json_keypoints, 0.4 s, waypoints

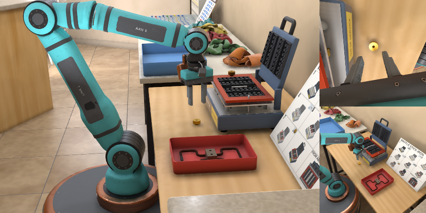R 329 76 94, 0 0 -100, -73 -69 -1, 42. Camera 764 -1367 639, -35 87 -35, 93 36 -3
{"arm": {"points": [328.8, 75.6, 213.9, 352.0, 97.4, 94.1, 306.6, 54.7, 93.8]}}

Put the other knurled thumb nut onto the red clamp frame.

{"arm": {"points": [327.3, 73.0, 161.7, 338.4, 102.0, 41.7, 316.7, 43.6, 41.7]}}
